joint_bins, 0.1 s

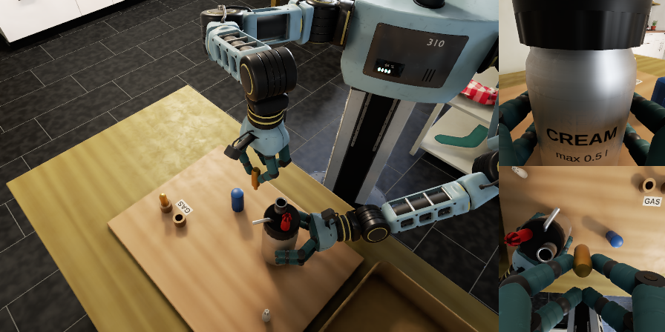R joints 101 47 -81 87 -84 107 -26, 513 -253 273, 0 0 -100, -40 -92 0, 13, tips 19 -14 130, 19 15 131, -19 6 128, -19 -6 128. L joints 57 7 -91 64 -133 -12 -76, 553 -198 78, 42 -90 -10, -91 -42 1, 70, tips 18 42 131, 19 -44 131, -19 -45 131, -19 42 131. Torso joints 690. Base. Camera 913 -150 793, -59 -19 -78, -31 95 0

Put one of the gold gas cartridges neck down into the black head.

127 125 127 128 128 127 127 1 128 128 128 128 128 128 128 128 128 128 128 128 128 128 128 128 128 128 128 126 128 128 128 128 128 128 128 128 128 128 128 128 128 128 128 128
